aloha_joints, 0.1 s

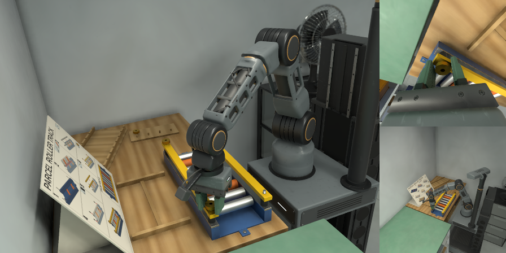R joints -27 19 102 0 59 165, 453 203 98, 0 1 -100, 68 -74 0, 35. Torso joints 398. Base. Camera 691 813 616, -28 -86 -42, -94 34 -8
[-0.475, 0.323, 1.787, 0.004, 1.026, 2.872, 0.37, 0.398, 0.000, 0.000, 0.000]

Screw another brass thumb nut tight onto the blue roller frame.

[-0.473, 0.323, 1.785, 0.005, 1.029, 2.677, 0.45, 0.398, 0.000, 0.000, 0.000]
